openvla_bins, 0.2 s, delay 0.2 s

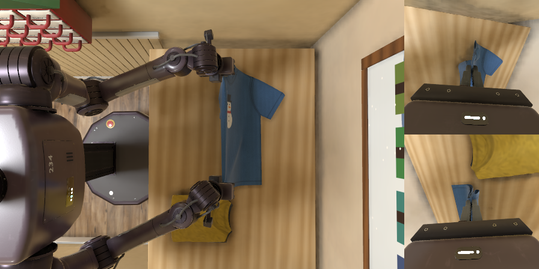R 69 173 1123, 31 3 95, -95 0 31, 3. L 71 -203 1133, 31 3 95, 95 -1 -31, 4. Base. Camera 2092, -2 -3 -100

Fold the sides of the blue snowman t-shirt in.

119 128 134 128 132 128 1 120 128 133 127 132 128 0 128 128 128
